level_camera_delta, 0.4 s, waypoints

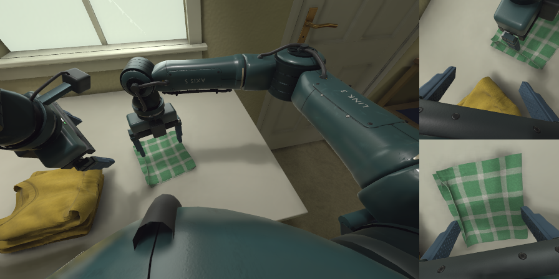R -143 367 304, -2 100 -1, 87 2 49, 102. L -252 257 221, -12 85 51, 66 45 -60, 106. Base. Head -14 48. Camera 1225, 0 75 66, 100 0 0

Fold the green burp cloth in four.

R539506518497500503500 L500500499 E502500
